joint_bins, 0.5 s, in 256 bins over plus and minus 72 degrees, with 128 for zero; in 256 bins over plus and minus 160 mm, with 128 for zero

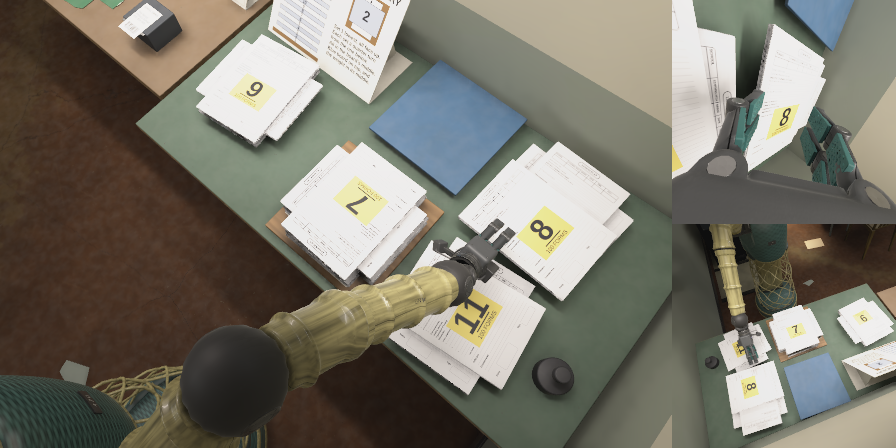R joints 130 6 -11 89 -42 14 129, 1003 -385 147, 79 -4 -61, 61 -3 79, 60. Torso joints 620. Base. Camera 568 -405 1160, 22 28 -93, 67 -74 -7

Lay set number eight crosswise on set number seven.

115 119 118 129 154 155 115 79 127 128 128 128
